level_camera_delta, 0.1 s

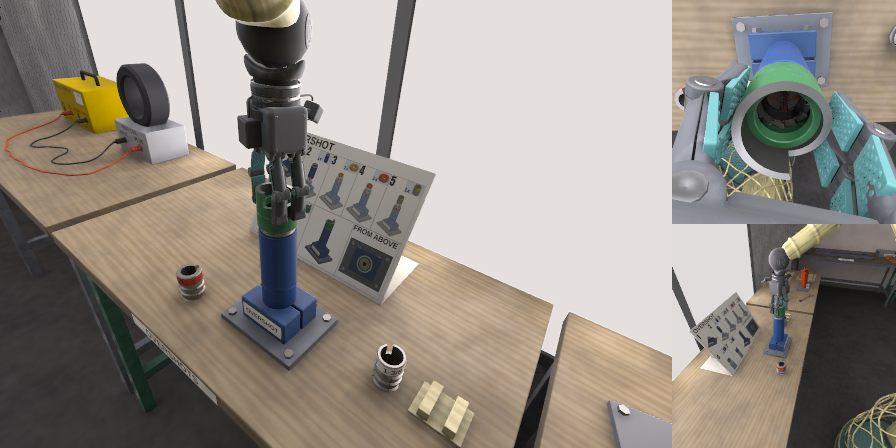R -71 255 461, 0 100 -1, 55 0 -83, 62. Camera 520, 4 53 85, 100 -7 0

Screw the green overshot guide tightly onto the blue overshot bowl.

R500500500500548500488
